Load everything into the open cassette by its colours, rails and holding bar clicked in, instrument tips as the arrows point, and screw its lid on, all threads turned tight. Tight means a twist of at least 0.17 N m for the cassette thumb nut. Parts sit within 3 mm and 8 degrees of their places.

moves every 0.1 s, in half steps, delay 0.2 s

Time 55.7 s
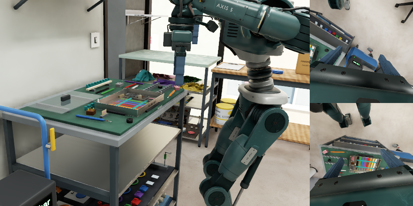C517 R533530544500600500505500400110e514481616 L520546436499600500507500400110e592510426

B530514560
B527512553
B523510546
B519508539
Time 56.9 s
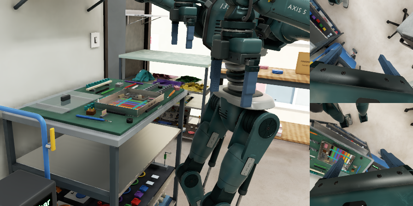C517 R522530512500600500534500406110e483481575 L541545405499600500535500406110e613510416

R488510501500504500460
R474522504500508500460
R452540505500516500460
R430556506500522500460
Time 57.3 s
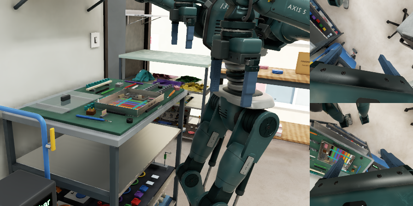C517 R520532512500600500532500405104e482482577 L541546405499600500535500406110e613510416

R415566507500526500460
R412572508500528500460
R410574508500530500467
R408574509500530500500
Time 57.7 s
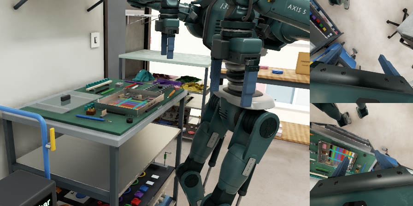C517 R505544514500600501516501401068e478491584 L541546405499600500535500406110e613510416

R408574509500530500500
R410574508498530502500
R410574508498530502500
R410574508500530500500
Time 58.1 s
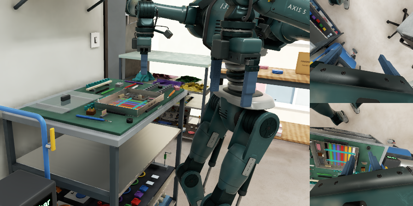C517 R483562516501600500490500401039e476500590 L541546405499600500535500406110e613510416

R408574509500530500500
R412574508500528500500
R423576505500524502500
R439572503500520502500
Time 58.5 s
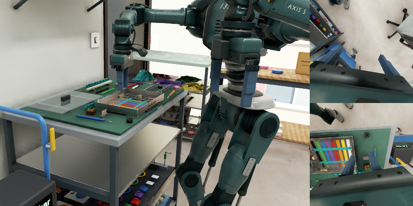C517 R465576518501600500471501404039e476510591 L541546405499600500535500406110e613510416

R466556502
R487538499498504500500
R500518498
R500506500
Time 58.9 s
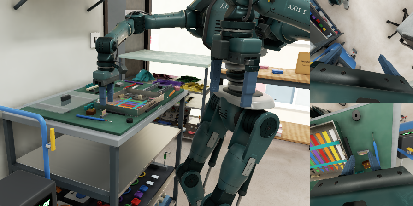C517 R454590520501600501460501408039e476517588 L541546405499600500535500406110e613510416

hold
hold
hold
R499510496
R499522494500500502500
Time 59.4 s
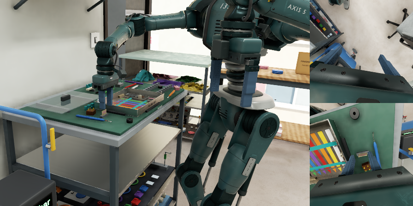C517 R454592519501600500459500409039e477517588 L541546405499600500535500406110e613510416

R499526496
R498522498
R500514500
hold
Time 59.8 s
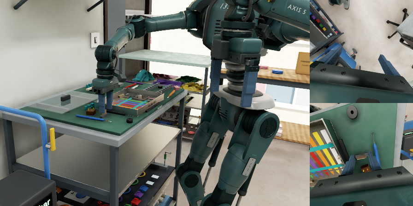C517 R454596519500600500459500409039e477520586 L541546405499600500535500406110e613510416

hold
R500500500500500500497
R500500500500500500496
hold
R500500500500500500497
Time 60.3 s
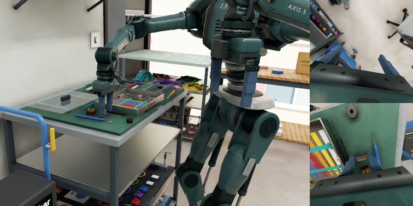C517 R454597519500600500459500409035e477520586 L541546405499600500535500406110e613510416

hold
R500500500500500500497
hold
R500500500500500500497
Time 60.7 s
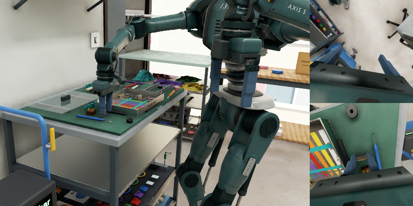C517 R454597519500600500459500409030e477520586 L541546405499600500535500406110e613510416

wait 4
R500484500
R500466500e495472503
R500442502e493464506
R502430508e494460518 Le500496498
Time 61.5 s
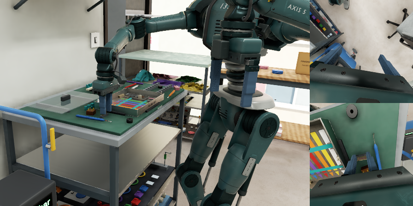C517 R454594519500600500459500409029e477517586 L541546405499600500535500406110e613511416

R503444532
R505472560
R508488588
R511496610
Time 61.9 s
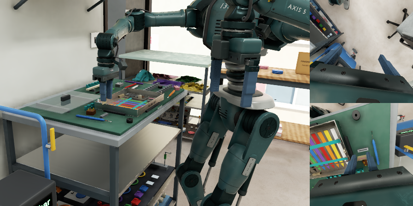C517 R455583523500600500459500409029e475511595 L541546405499600500535500406110e613510416

R513500620
R513502622
R513502622
R513502620
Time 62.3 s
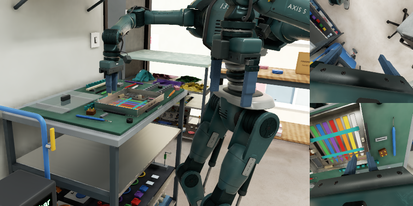C517 R458582547500600500459500409029e478509620 L541546405499600500535500406110e613510416

R513500620
R512502616
R510510598
R508520574
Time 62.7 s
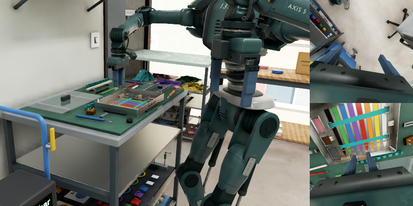C517 R461582573500600500459500409029e489508643 L541546405499600500535500406110e613510416

R505528542e520500526
R502530518
R499520504
hold
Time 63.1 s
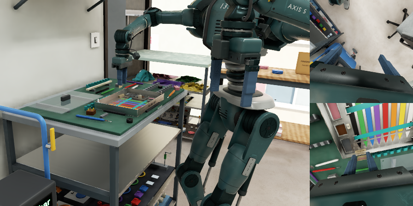C517 R463588586500600500459500409029e494509650 L541546405499600500535500406110e613510416

hold
hold
hold
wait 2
R502512500500500498500
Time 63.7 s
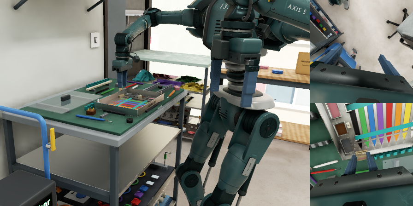C517 R463589587500600500459500409029e494509649 L541546405499600500535500406110e613510416

R502524500497500497500
R502530500
R502528500500500498500
R502524500
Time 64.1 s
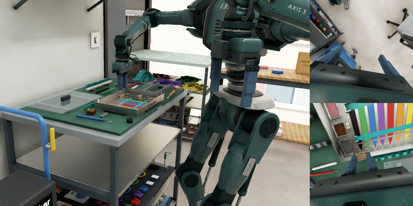C517 R463593586502600499459500409029e494511649 L541546405499600500535500406110e613510416

R500518500
R500510500
hold
hold
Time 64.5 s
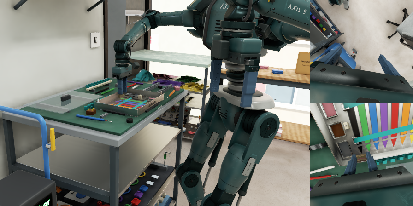C517 R463597586502600499459500409029e493512648 L541546405499600500535500406110e613510416

R500502500500500500508
R500500500
hold
hold
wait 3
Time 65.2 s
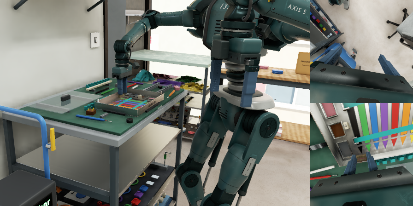C517 R463597586502600499459500409037e493512648 L541546405499600500535500406110e613510416

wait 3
R500484500
R498466500
R495450507500504500500
R487446517500514500497
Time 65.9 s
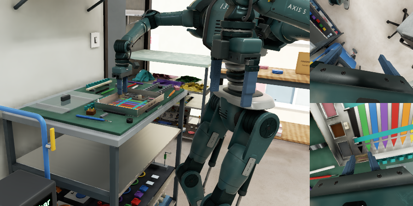C517 R463594586502600499459500409037e494511649 L541546405499600500535500406110e613510416

R470462542500534500500
R451484566502554500500
R440498587502568500497
R432500597502576500500e519494520
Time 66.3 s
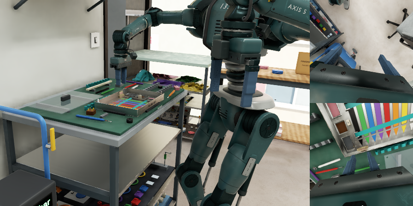C517 R457585595502600499439500421034e498509653 L541546405499600500535500406110e613510416

R429500602502578500497
R428500600502580502500
R430502600502580502497
R428500600502578502500
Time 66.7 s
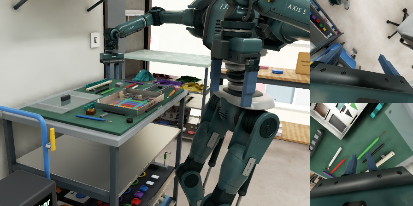C517 R444585614502600499408501461028e501508656 L541546405499600500535500406110e613510416

R430500598502578502497
R435504593502574502500
R447516575500560502497
R463530553500542502500
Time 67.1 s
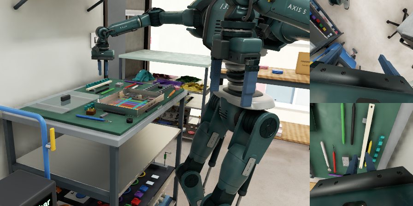C517 R430585636501600499402501519022e498510653 L541546405499600500535500406110e613510416

R479536527502522502500
R492534508
R498522500
R500510500
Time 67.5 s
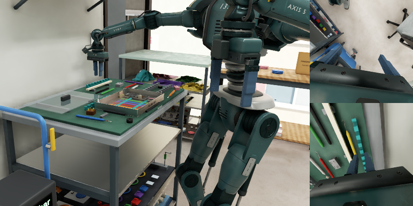C517 R423591646500600499411501545019e494514648 L541546405499600500535500406110e613510416

hold
hold
hold
R502510500
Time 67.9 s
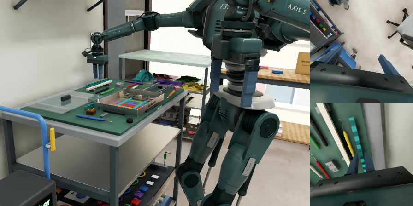C517 R423593646500600500410500544019e493514648 L541546405499600500535500406110e613510416

R502520500498500502500e498500498
R502526498
R500524498
R502524500
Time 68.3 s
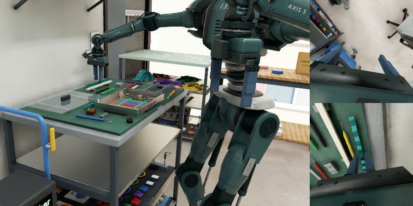C517 R423597645499600499410500544019e493515648 L541545405499600500535500406110e613510416

R500520502
R500512502
hold
hold
